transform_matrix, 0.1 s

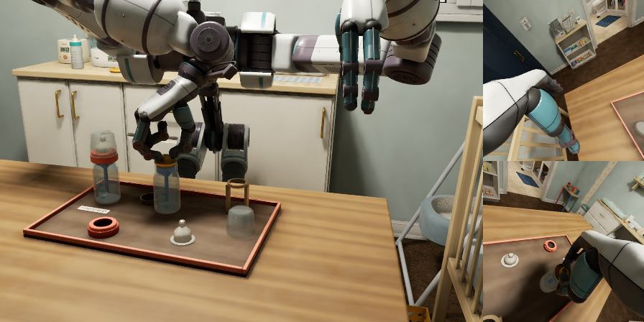R 713 44 120, 0 0 -100, 50 -87 0, 7, tips 24 37 134, 27 73 135, 9 56 78. L 861 391 304, 0 0 -100, -100 0 0, 119, tips 22 14 152, 30 -130 154, 6 -130 154. Camera 1589 299 436, -94 -10 -33, -11 99 2
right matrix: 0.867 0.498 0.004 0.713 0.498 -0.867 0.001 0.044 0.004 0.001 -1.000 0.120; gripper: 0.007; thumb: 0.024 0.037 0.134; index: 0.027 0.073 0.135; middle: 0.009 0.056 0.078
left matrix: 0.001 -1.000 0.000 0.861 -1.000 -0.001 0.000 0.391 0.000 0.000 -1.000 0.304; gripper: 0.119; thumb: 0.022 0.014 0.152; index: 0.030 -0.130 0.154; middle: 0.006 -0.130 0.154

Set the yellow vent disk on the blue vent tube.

right matrix: 0.867 0.498 0.004 0.712 0.498 -0.867 0.002 0.045 0.005 0.000 -1.000 0.117; gripper: 0.000; thumb: 0.024 0.044 0.131; index: 0.028 0.067 0.132
